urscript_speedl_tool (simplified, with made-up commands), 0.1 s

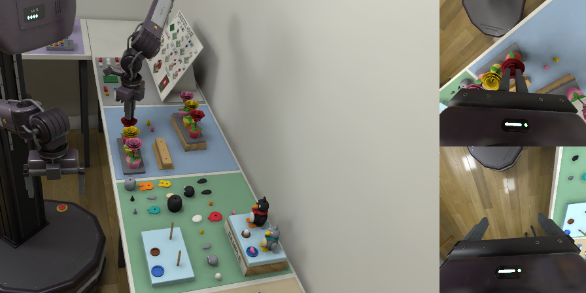R -297 802 805, 0 100 0, 97 0 26, 110. L -185 837 1255, 0 100 -1, 39 1 92, 11. Base. Camera 975, 10 59 80, 99 -16 0

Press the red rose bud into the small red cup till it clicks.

right: speedl(in_tool([0.000, 0.000, 0.000, 0.00, 0.00, 0.00]), a=5)
right: rq_move(0)
left: speedl(in_tool([0.004, 0.003, 0.028, 0.00, 0.00, 0.00]), a=5)
left: rq_move(254)
set_base([0.000, 0.000, 0.00])
